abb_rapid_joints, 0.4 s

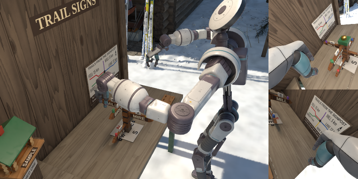R joints 66 68 -65 115 65 -53 18, 631 -281 284, 1 0 -100, 86 50 1, 20, tips 22 29 153, 23 86 155, 9 54 93. L joints 61 83 -43 99 97 -62 -17, 624 543 429, 0 0 -100, -88 48 0, 20, tips 22 -30 153, 22 -87 155, 8 -54 93. Torso joints 553. Base. Camera -112 1559 1347, 38 -74 -56, -90 -43 -3
T_ROB_R: MoveAbsJ [66.5,67.8,-64.7,115.0,65.3,-53.2,17.9], vmax, fine, tool0;
T_ROB_R: g_MoveTo 20.4;
T_ROB_R: Set_thumb [21.6,29.4,153.0];
T_ROB_R: Set_index [22.5,86.1,154.6];
T_ROB_R: Set_middle [9.0,54.3,93.0];
T_ROB_L: MoveAbsJ [60.8,83.1,-43.3,98.7,96.8,-61.9,-17.1], vmax, fine, tool0;
T_ROB_L: g_MoveTo 20.2;
T_ROB_L: Set_thumb [21.7,-29.9,153.1];
T_ROB_L: Set_index [22.3,-86.5,154.7];
T_ROB_L: Set_middle [8.2,-54.3,92.7];
Set_torso [553.0];
Set_base [0.0,0.0,0.0];

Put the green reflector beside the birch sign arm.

T_ROB_R: g_MoveTo 20.6;
T_ROB_R: Set_thumb [21.6,29.0,153.3];
T_ROB_R: Set_index [22.6,85.9,154.6];
T_ROB_R: Set_middle [8.9,54.4,93.1];
T_ROB_L: MoveAbsJ [60.6,82.8,-43.2,96.5,97.3,-62.2,-19.3], vmax, fine, tool0;
T_ROB_L: g_MoveTo 20.0;
T_ROB_L: Set_thumb [21.8,-30.0,153.7];
T_ROB_L: Set_index [21.9,-86.3,154.6];
T_ROB_L: Set_middle [8.0,-54.5,92.7];
Set_base [0.0,0.1,0.0];
